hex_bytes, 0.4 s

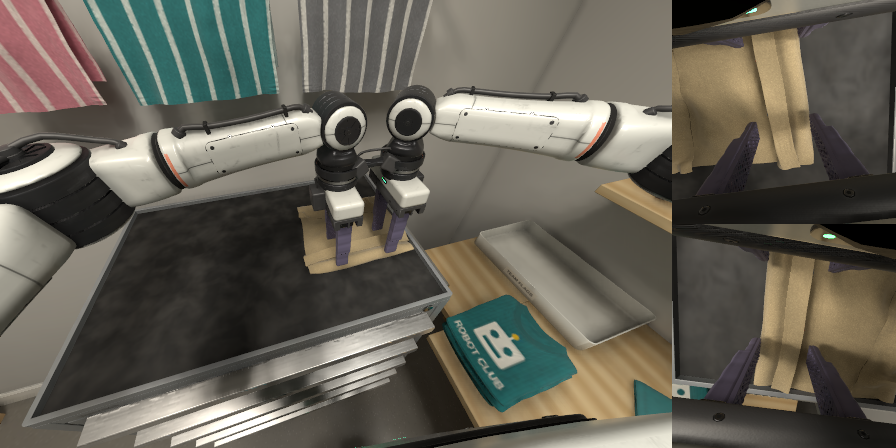R 107 373 335, 0 100 0, -29 0 96, 57. L 1 373 305, 0 100 0, 28 0 -96, 63. Base. Head -8 45. Camera 1374, 0 71 71, 100 0 0

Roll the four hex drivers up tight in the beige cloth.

7F78338B68008008008D07FF7D78AA8008008008B5800800800800800
